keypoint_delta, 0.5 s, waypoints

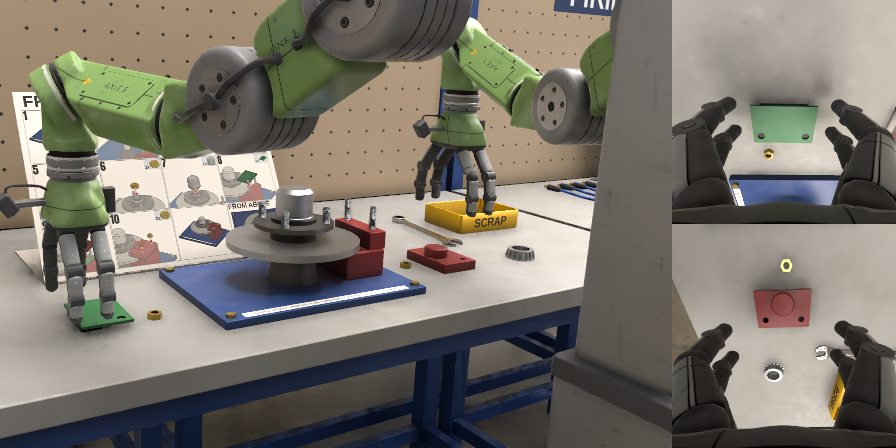R 211 252 1244, 0 100 0, -54 0 84, 115, tips 19 -66 147, 18 65 147, -18 65 146, -18 -66 147. L -310 325 894, 0 100 1, -54 0 84, 106, tips 18 61 147, 18 -61 146, -18 -61 147, -18 61 147. Base. Camera 364, 1 24 97, 100 -5 0

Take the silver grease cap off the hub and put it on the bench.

R500500500502500497497500504t500500500i500500500m500499501r500499500 L518485513503501473496500526t500488500i500513500m500512500r500489500 B500500500
